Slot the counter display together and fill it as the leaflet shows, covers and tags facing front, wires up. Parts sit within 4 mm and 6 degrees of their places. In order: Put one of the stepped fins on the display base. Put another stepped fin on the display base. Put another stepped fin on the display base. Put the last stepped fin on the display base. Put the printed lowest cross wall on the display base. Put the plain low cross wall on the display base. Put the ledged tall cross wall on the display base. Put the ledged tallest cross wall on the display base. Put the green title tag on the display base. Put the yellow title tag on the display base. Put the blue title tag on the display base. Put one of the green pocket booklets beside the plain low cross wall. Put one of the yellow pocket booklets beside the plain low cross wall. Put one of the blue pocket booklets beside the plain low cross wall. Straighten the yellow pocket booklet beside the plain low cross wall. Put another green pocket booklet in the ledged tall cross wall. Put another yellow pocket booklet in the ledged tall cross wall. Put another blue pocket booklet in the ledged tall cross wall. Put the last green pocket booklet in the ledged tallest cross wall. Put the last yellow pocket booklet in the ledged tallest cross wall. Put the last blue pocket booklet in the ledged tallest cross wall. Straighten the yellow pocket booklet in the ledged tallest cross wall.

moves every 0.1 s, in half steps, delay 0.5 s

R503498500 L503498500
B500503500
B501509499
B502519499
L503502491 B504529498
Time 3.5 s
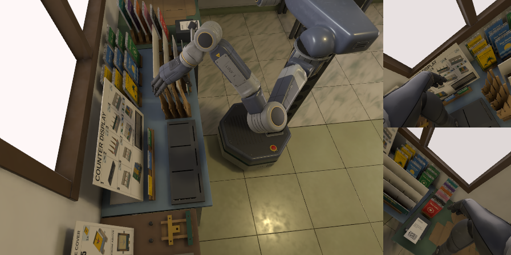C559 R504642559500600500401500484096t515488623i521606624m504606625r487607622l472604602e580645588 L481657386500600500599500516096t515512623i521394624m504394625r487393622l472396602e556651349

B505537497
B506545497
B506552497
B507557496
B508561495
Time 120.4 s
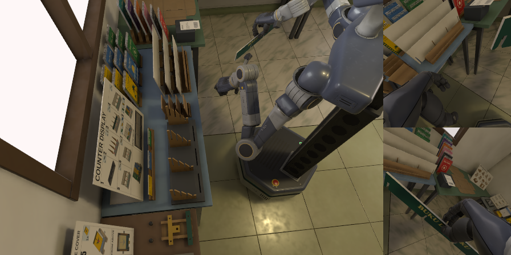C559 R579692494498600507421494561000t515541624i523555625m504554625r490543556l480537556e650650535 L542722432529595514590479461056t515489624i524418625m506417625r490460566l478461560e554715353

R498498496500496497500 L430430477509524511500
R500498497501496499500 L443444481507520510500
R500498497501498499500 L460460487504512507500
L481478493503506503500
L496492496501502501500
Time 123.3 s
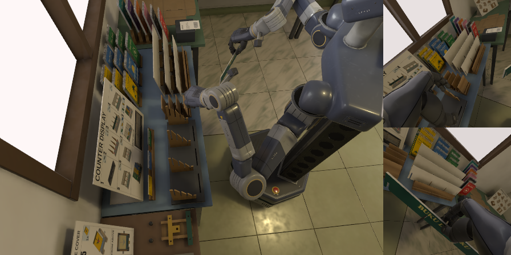C559 R546692462499600509407496535000t515541624i523555625m504554625r490543556l480537556e603649519 L505679379512597520583501445056t515489624i524418625m506417625r490460566l478461560e544686304

B508533566
B507530559
B506526551
B505521541
B504515531
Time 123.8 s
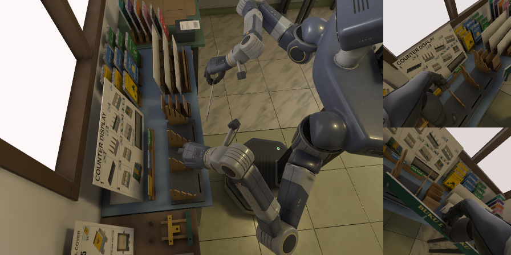C559 R519692416497600509400496507000t515541624i523555625m504554625r490543556l480537556e557649488 L503679325506597523596501471056t515489624i524418625m506417625r490460566l478461560e563686265

B503509520
hold
hold
hold
hold
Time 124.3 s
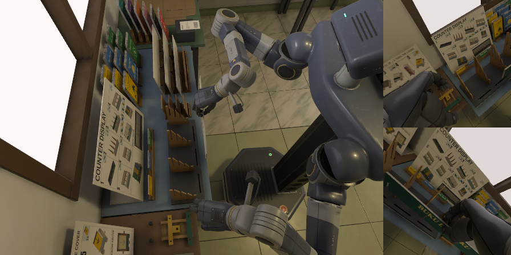C559 R508692378495600508401496486000t515541624i523555625m504554625r490543556l480537556e530649457 L512679286500597524600502492056t515489624i524418625m506417625r490460566l478461560e583686241

hold
hold
hold
hold
R491510480 L484502493507504501500
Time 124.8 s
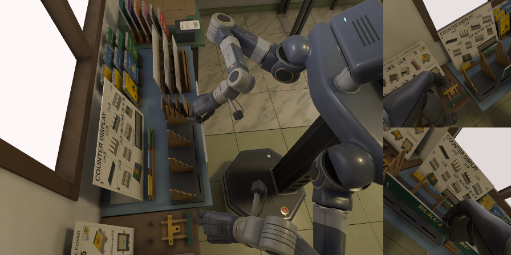C559 R507692373495600508402496482000t515541624i523555625m504554625r490543556l480537556e526649452 L514679281500597523600502495056t515489624i524418625m506417625r490460566l478461560e587685237

R482522455 L461508482516510501500
R472532431 L443514473524516501500
R464538422 L434516467530518501500
R466544426e470516430 L431516468531518502500
R472546437e478520442 L434514470530516504500
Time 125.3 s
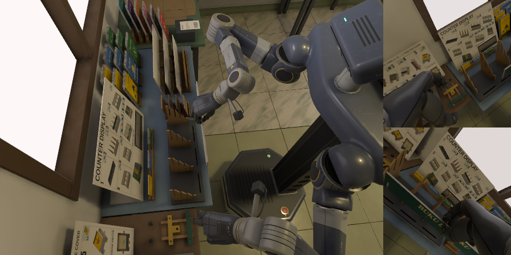C559 R507692373495600508402496482000t515541624i523555625m504554625r490543556l480537556e526649451 L514679280500597524600501495056t515489624i524418625m506417625r490460566l478461560e587686237

R478542459e487522465 L447510477523512502500
R485536481e494518483 L464508485514510503500
R494522494 L483502495507504501500
L496498502501500501500
L501498501
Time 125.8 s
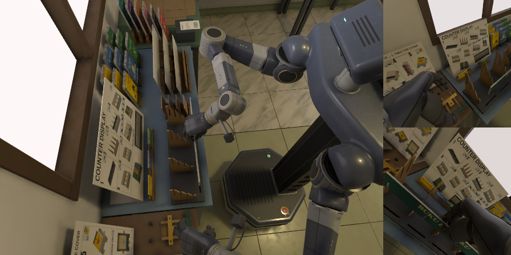C559 R500700357495600508402497482000t515541624i523555625m504554625r490543556l480537556e517652434 L501682275504590542599504483056t515489624i524418625m506417625r490460566l478461560e579691241

hold
hold
R496500502500498500500
R492504503
R494508503
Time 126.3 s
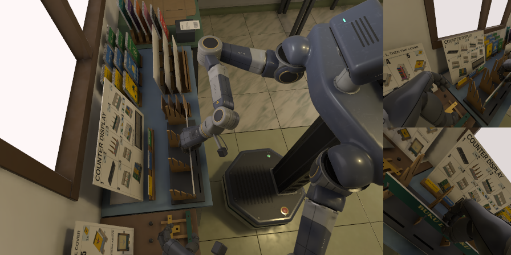C559 R495709349495600508402496482000t515541624i523555625m504554625r490543556l480537556e515656428 L490685270507583556596509475056t515489624i524418625m506417625r490460566l478461560e573690243

R500514503499500499500
R501520501
R501526501
R501528501
R501528501
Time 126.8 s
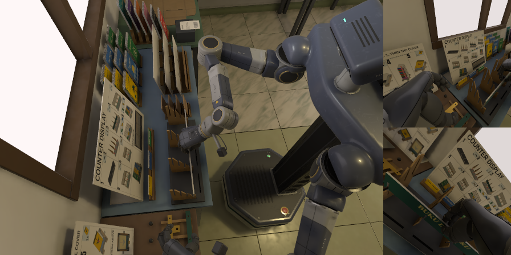C559 R494710349495600508402496481000t515541624i523555625m504554625r490543556l480537556e516657429 L490685270507583556597509475056t515489624i524418625m506417625r490460566l478461560e573690243

R501532501e500512497
R503534503
R503526503
R503518503
R501508501
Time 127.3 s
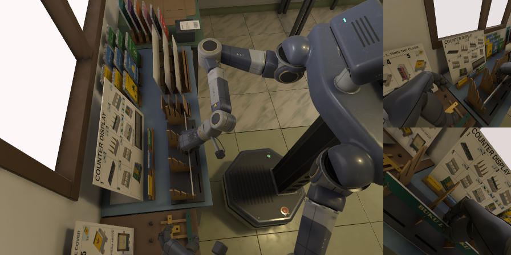C559 R494716349495600508402497481000t515541624i523555625m504554625r490543556l480537556e516660429 L490685270507583556597509475056t515489624i524418625m506417625r490460566l478461560e573690243

hold
hold
hold
R501500501t501515494i499493497m500493497l500499501
Rt500501500i500499500m500499500l500500501
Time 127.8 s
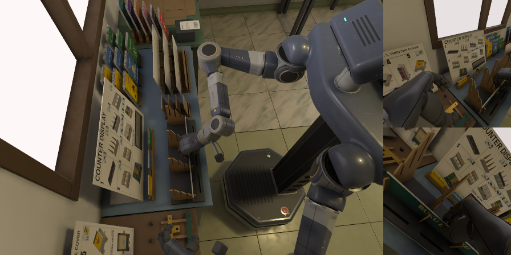C559 R494724349495600508402497481000t515541624i523555625m504554625r490543556l480537556e516664429 L490685270507583556597509475056t515489624i524418625m506417625r490460566l478461560e573690243

Rt500499500i500501500m500501500l500501500
Rt500498500i500503500m500503500l500501499
Rt500497500i500504500m500504500
Rt500494500i500505500m500505500r500499502l500500501
Ri500503500m501503500r500498506
Ri500501500m502502500r500499504
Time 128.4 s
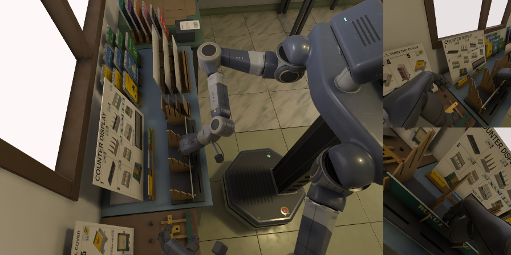C559 R494724349495600508402497481000t515540624i524556625m503554625r490544556l480537557e516664429 L490685270507583556597509475056t515489624i524418625m506417625r490460566l478461560e573690243

Rr500498506l500501501
hold
R503486503m501501500r500499504l500501501
R502462504l500500501
R502434504r500500502l500500501e499462504
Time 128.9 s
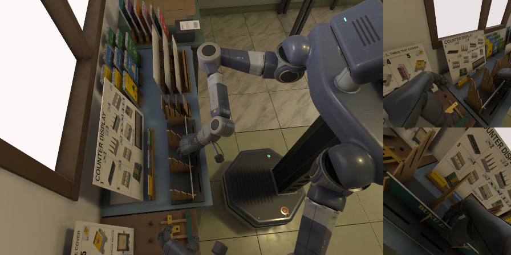C559 R494724349495600508402497481011t515534625i524561625m504560625r490542558l479538557e516664428 L490685270507583556597509475056t515489624i524418625m506417625r490460566l478461560e573690243

R506410503e500450503 Le497500500
R510396504e503446503
R510392507e504448504
R505408527e510458524
R496438565499502501500e523478563
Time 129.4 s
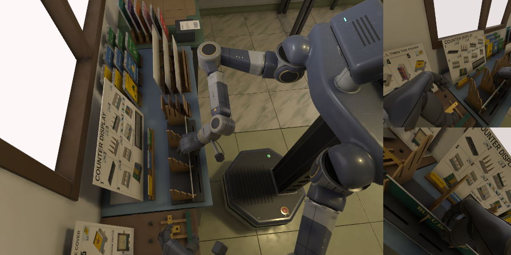C559 R494720349495600507402497481013t515533625i524561625m506561625r490540564l478539558e516663429 L490685270507583556597509475056t515489624i524418625m506417625r490460566l478461560e573690243

R491470596e536500593
R487488609497502500500e549510605 L502496504500500500500
R485496608496502502500e559518603
R485498608e567524598
R485500608499502501500e576524592
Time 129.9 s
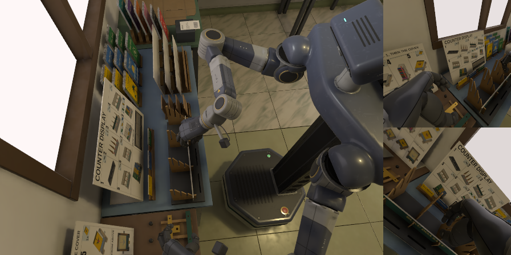C559 R495694351495600507402496481013t515533625i524561625m506561625r490540566l478539559e517649432 L490684270507583556597509475056t515489624i524418625m506417625r490460566l478461560e573690243

R487498609499504501500e582524585
R487498609e585526573
R485498608499502501500e586534563
R484498609496502502500e587532550
R484498609e583532541
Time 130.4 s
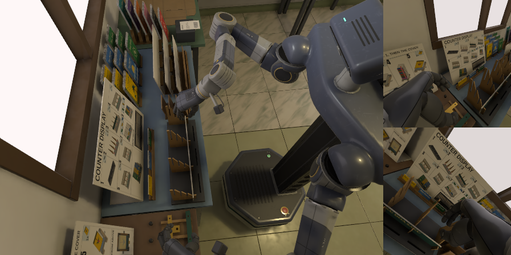C559 R491690379494600505402495483013t515533625i524561625m506561625r490540566l478539559e531652459 L490684270507583556597509475056t515489624i524418625m506417625r490460566l478461560e573690243

R485500608499502501500e574530530
R487500606499504501500e571524524
R485500608497504503500e563524516
R485508608e555528512
R484516606499502501500e544532506
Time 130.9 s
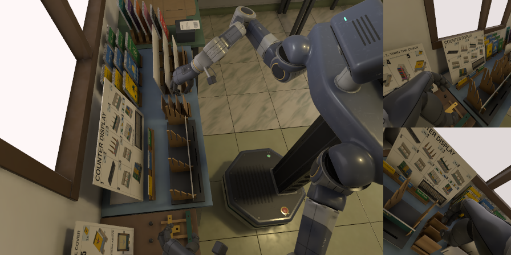C559 R487690409493600502401493485013t515533625i524561625m506561625r490540566l478539559e555660478 L490684270507583556597509475056t515489624i524418625m506417625r490460566l478461560e573690243

R482520605499502501500e534528502
R484528604499502501500e525526499
R485536599e521528498
R484540595e510528496
R484544592499502501500e503528494 L503500500
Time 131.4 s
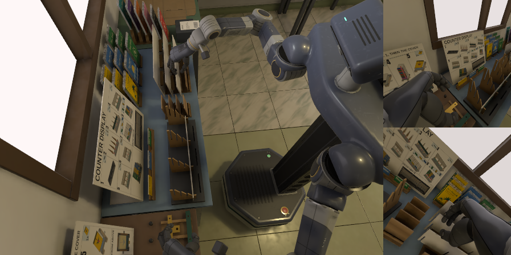C559 R482691438491600500401491488013t515533625i524561625m506561625r490540566l478539559e574667484 L490685270507583556597509475056t515489624i524418625m506417625r490460566l478461560e573690243

R485546577e498526493
R488546550e496522493
R493536521
R497516506
hold
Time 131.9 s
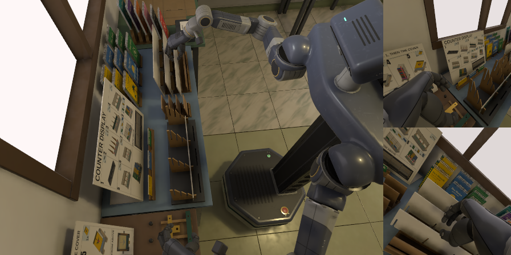C559 R477699466490600499401490489013t515533625i524561625m506561625r490540566l478539559e581675484 L490684270507583556597509475056t515489624i524418625m506417625r490460566l478461560e573690243

hold
hold
hold
hold
R501496499
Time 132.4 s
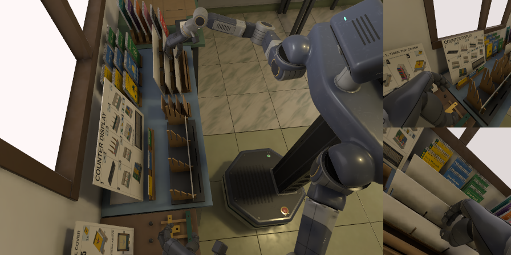C559 R474710478490599498401490490013t515533625i524561625m506561625r490540566l478539559e580680482 L490685271507583556597509475056t515489624i524418625m506417625r490460566l478461560e573690243

hold
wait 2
R506510500501500501500
R510522498
R510526498
R508526500
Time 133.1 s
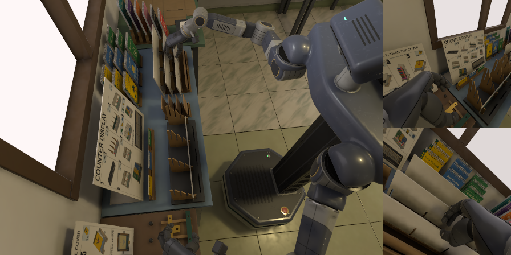C559 R474709478490599498401490490013t515533625i524561625m506561625r490540566l478539559e580680482 L490685271507583556597509475056t515489624i524418625m506417625r490460566l478461560e573690243

R507526501
R506522500
R504512498
hold
hold
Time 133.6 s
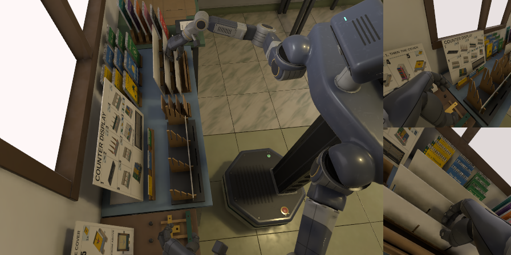C559 R475714478489599499401489490013t515533625i524561625m506561625r490540566l478539559e582683482 L490684271507583556597509475056t515489624i524418625m506417625r490460566l478461560e573690243

R503498500
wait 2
Rt500506500i500496500m500495500
hold
Rt500506500i500496500m500495500
Rt500505500i500496500m500495500
Ri500496500m500499500
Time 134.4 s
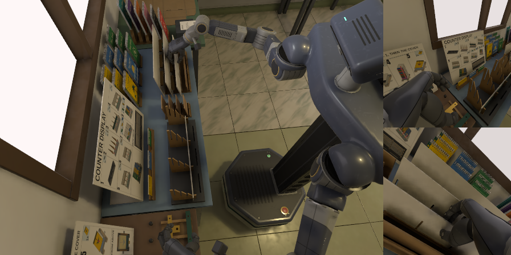C559 R476718478489599499401489490013t515533625i524561625m506561625r490540566l478539559e583686481 L490685271507583556597509475056t515489624i524418625m506417625r490460566l478461560e573690243

Rt500500499
Rt501513495i499496498m499494497r500500499l501501500
Rt502524490i498491496m499489495r500500497l501501498
Rt504531485i497487494m499486492
Rm499486492r500500497l501500497
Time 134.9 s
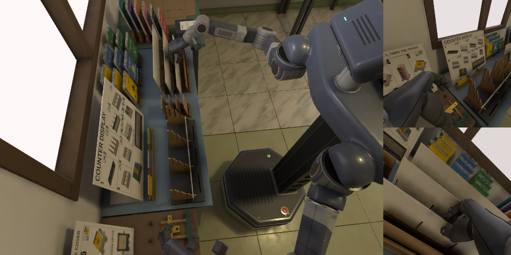C559 R476718478489599499401489490002t515539625i524556626m506556626r490540566l478539559e583686481 L490685271507583556597509475056t515489624i524418625m506417625r490460566l478461560e573690243

Rt504528486i497486494r500500497
Rl500500498
Rm500485492r500500497l500500498
hold
Rr500501497l500501498
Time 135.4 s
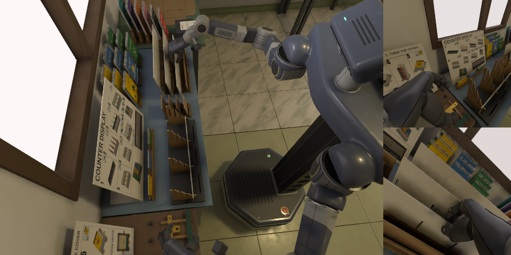C559 R476718478490599499401490490000t515542624i524555625m506555625r490540563l479539557e583686481 L490685271507583556597509475056t515489624i524418625m506417625r490460566l478461560e573690243

R503498500501500496500
R503496500501500484500
R503496500501502484500t502528486r499501498l500501498
hold
R503498500500500497500
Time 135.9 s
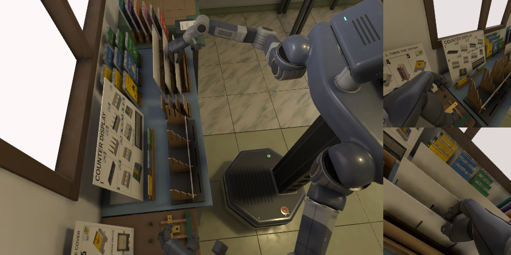C559 R476718478490599499401490490000t516542624i524555625m510555625r490540559l479539554e583686481 L490684271507583556597509475056t515489624i524418625m506417625r490460566l478461560e573690243

Rr500502499
hold
R500498500i497487494l501499503
Re500494503
Rt503528486l501499503
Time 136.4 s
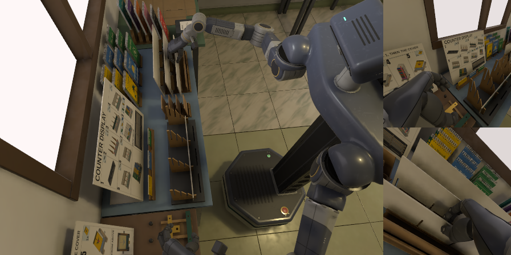C559 R477718478498600500400498491000t516542624i524555625m509555625r490542556l478541551e580682482 L490685271507583556597509475056t515489624i524418625m506417625r490460566l478461560e573690243

Rl502498502
Rl502498502
hold
hold
hold
hold
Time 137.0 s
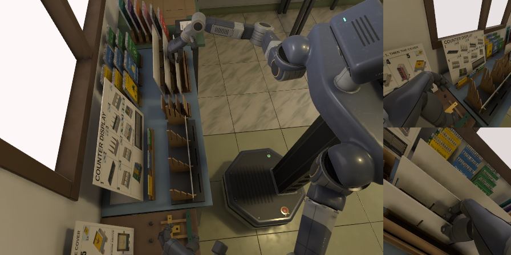C559 R476718478499600500400499490000t516542624i525555625m509555625r490543556l479540553e579681482 L490685271507583556597509475056t515489624i524418625m506417625r490460566l478461560e573690243

hold
R500490500
R499480499
R497476497
R499478499
R500486500
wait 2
R504470501500500506500
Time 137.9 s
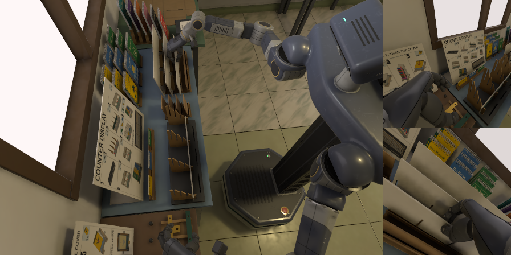C559 R476715478499600500400499490000t516542624i525555625m509555625r490544556l480538555e579680482 L490685271507583556597509475056t515489624i524418625m506417625r490460566l478461560e573690243

R507440501500500511500
R511414500500500514500e517472508
R513400495502500516500e519464509
R515408473500500514500e517470508
R516432443499500513500e514480505
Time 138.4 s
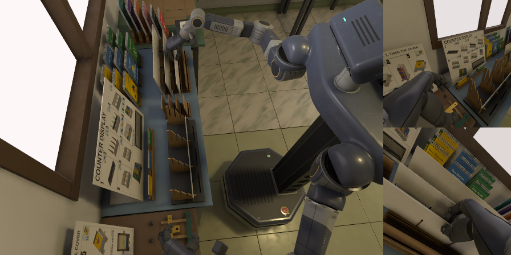C559 R475713478499600500400499490000t516541624i525555625m509555625r490544556l480538555e578679483 L490685271507583556597509475056t515489624i524418625m506417625r490460566l478461560e573690243

R517464416
R516492399
R515506392
R515506392e479490499
R515504392e470484499
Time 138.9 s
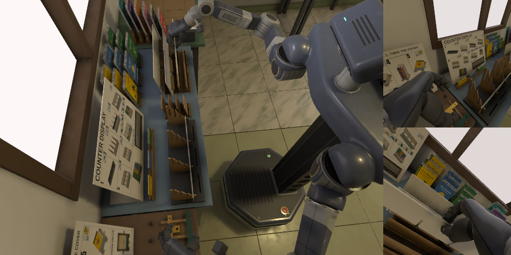C559 R477692476486599500401486490000t516541624i525555625m509555625r490544556l480538555e582672485 L490685271507583556597509475056t515489624i524418625m506417625r490460566l478461560e573690243

R515502392e460484498
R513500391e443482493
R513498391e433478489
R513500391e425478483
R512498392e416476475
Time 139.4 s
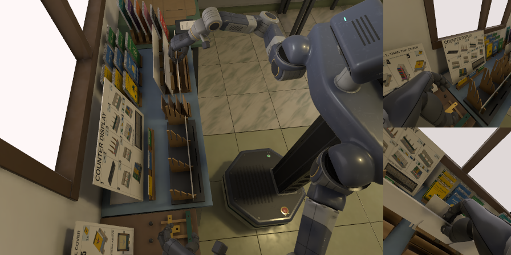C559 R481688447483599500402483491000t516541624i525555625m509555625r490544556l480538555e581670485 L490684271507583556597509475056t515489624i524418625m506417625r490460566l478461560e573690243

R512498392e410472464 Le501494499
R513498391e404470453
R515498392e404472444
R513500394e405474431
R512498392e406478419
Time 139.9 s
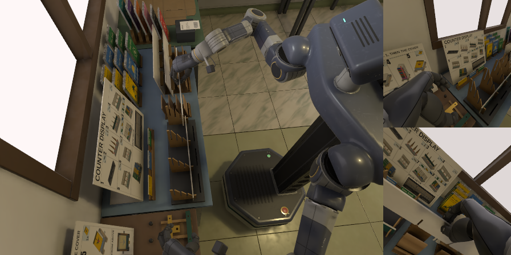C559 R485689417483599500402483490000t516541624i525555625m509555625r490544556l480538555e566665482 L490685270507583556597509475056t515489624i524418625m506417625r490460566l478461560e573691243

R512498392e413478409
R512498392e423478404
R513500394e433484397
R513500394e444484394
R512504401
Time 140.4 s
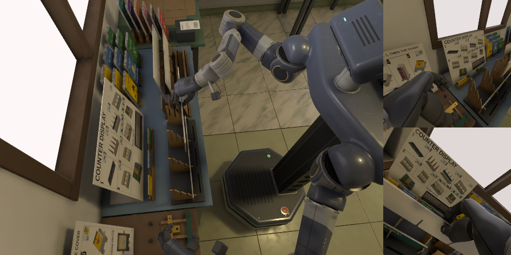C559 R488689387483599500402483491000t516541624i525555625m509555625r490544556l480538555e540657468 L490685270507583556597509475056t515489624i524418625m506417625r490460566l478461560e574690243

R506516428
R499526460
R498518487
hold
R501500501
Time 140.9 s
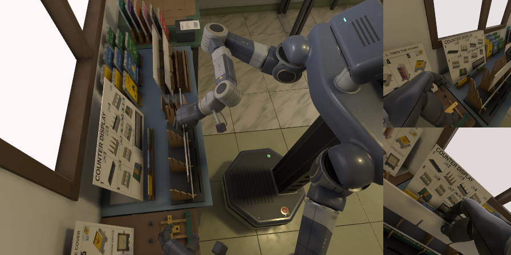C559 R490689357483599500402483491000t516541624i525555625m509555625r490544556l480538555e520651441 L490685270507583556597509475056t515489624i524418625m506417625r490460566l478461560e574690243

hold
hold
R496500502
R490504502500500497500
R494510503
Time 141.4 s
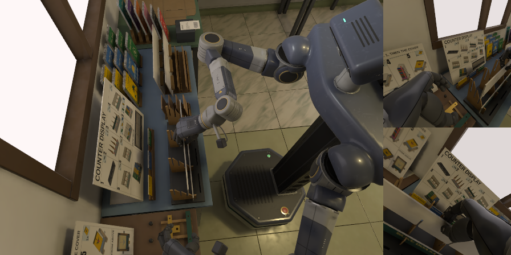C559 R490693349483599500402483491000t516541624i525555625m509555625r490544556l480538555e516653430 L490685270507583556597509475056t515489624i524418625m506417625r490460566l478461560e574690243

R500516503
R501524501
R501532501e500510500
R501538501
R500540503
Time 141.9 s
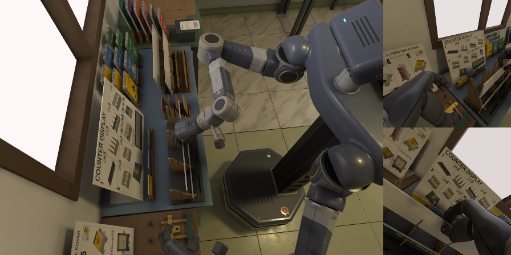C559 R489694349485599500402485491000t516541624i525555625m509555625r490544556l480538555e516654430 L490685270507583556597509475056t515489624i524418625m506417625r490460566l478461560e574690243

R501538501
R503536503
R503542503
R503548503e501522499
R501538501e501516499
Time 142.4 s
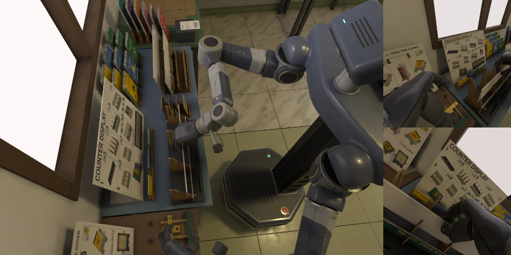C559 R488703349485599500402485491000t516541624i525554625m509555625r490544556l480538555e516657430 L490685270507583556597509475056t515489624i524418625m506417625r490460566l478461560e573690243

R501524501e500508500
Re500504500
R503502503
hold
hold
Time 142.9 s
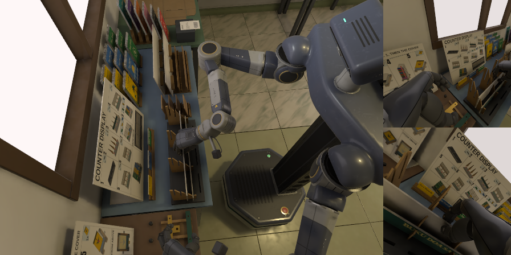C559 R488715349485599500402485491000t516541624i525554625m509555625r490544556l480538555e516664430 L490684270507583556597509475056t515489624i524418625m506417625r490460566l478461560e574690243

Rt502522491i497490496m497489495l500499501
Rt501508498i499497499m499496499
Rt500499500i500501500m500501500l500501500
Rt500498500i500502500m500502500l500501499
Rt500497499i500503499m500503499
Rt500496500i500504500m501504500l501500500
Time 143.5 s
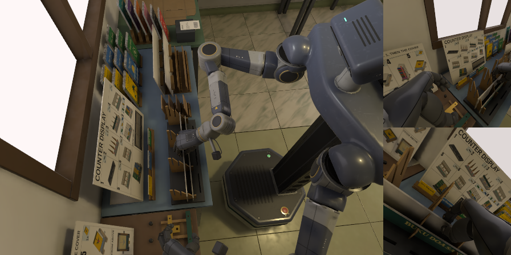C559 R488717349484599500402484491000t516541625i525555625m509555625r490544556l479537556e516665430 L490685270507583556597509475056t515489624i524418625m506417625r490460566l478461560e574690243

Rt499494500i500505501m499505500r500500503l501500502
Ri499502501m498503500r500498506l500500502
Ri499501500r500497507
Rm498500500r500499504l500500501
R501494501r500500502l500500501
R501472501r500500502l500500501
R503444500l500501501
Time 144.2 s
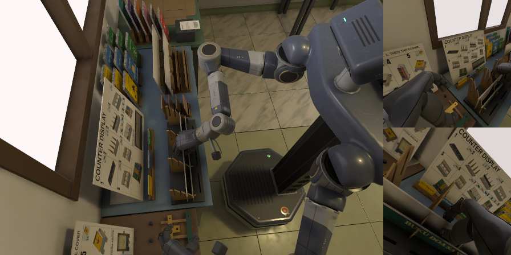C559 R488717349485599500402485491010t516535624i525560625m510560625r490544556l479538556e516665430 L490685270507583556597509475056t515489624i524418625m506417625r490460566l478461560e574690243

R506416500r500500502e497458500
R509402505r500500502l501501501e502448504
R505408530r500499501e509452528
R497426558r500499501
R486458587
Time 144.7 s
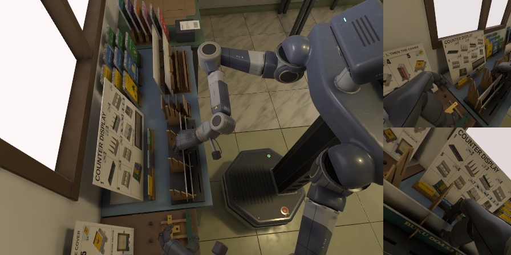C559 R489716349485599500402485491013t515533624i524561625m507561625r490541563l479538558e516664430 L490685270507583556597509475056t515489624i524418625m506417625r490460566l478461560e574690243

R480484605e546508605
R478498609499500499500e557514608
R478498609e564516595
R477498608500500497500e570522589
R477498608e575522580
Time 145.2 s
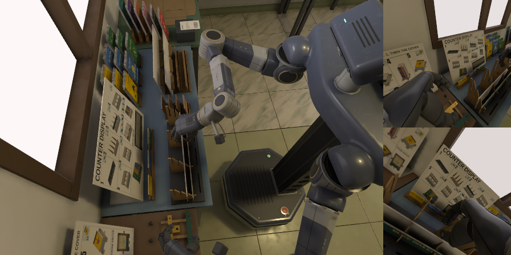C559 R489692354484599500402485491013t515533624i524561625m507561625r490540566l479539559e518653436 L490685270507583556597509475056t515489624i524418625m506417625r490460566l478461560e574690243

R478498609e578520569
R478498609e578518561
R477498608499500499500
R477498608
R477498608e563518530
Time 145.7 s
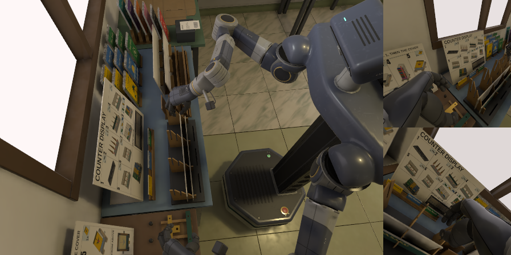C559 R483690383486599500401486490013t515533624i524561625m507561625r490540566l479539559e534656463 L490685270507583556597509475056t515489624i524418625m506417625r490460566l478461560e574690243

R480498608501500499500
R480500608
R478502607
R477504608500500500500e530514509
R480508608e520510505
